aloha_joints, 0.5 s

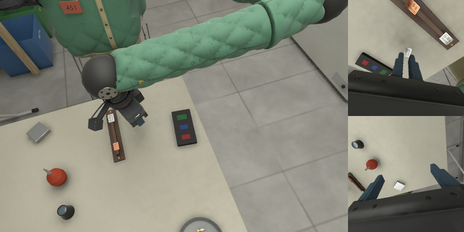R joints 107 55 -90 113 -76 98 -121, 690 -267 181, 0 0 -100, 0 -100 0, 110. L joints 100 43 -96 126 100 -95 22, 576 120 49, -9 13 -99, -87 -50 1, 13. Torso joints 466. Camera 934 204 609, -53 3 -85, 17 98 -8
[1.745, 0.750, -1.668, 2.203, 1.751, -1.653, 0.392, 0.12, 1.864, 0.968, -1.578, 1.973, -1.331, 1.718, -2.118, 1.00, 0.466]

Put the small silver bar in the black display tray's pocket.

[1.849, 0.766, -1.806, 2.184, 1.693, -1.788, 0.006, 0.08, 1.862, 0.969, -1.578, 1.974, -1.333, 1.716, -2.118, 1.00, 0.467]
